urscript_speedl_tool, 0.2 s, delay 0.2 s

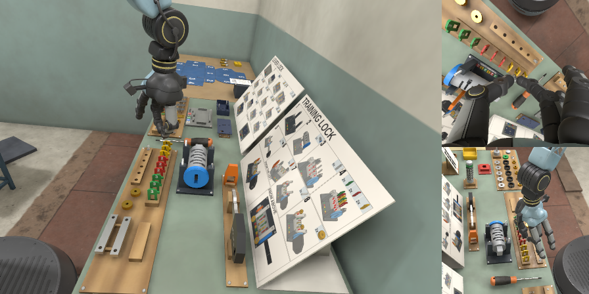R -125 366 629, -4 100 5, -60 -6 80, 3, tips 0 -15 176, 30 101 174, 0 12 178, -30 102 174. Camera 487, 7 54 84, 99 -12 0

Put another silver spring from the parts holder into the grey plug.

speedl(in_tool([-0.136, -0.154, -0.065, -0.01, 0.00, 0.20]), a=5)
rq_move(255)
set_thumb([0.000, 0.000, 0.000])
set_index([0.000, 0.000, 0.000])
set_middle([0.000, 0.000, 0.000])
set_ring([0.000, 0.000, 0.000])
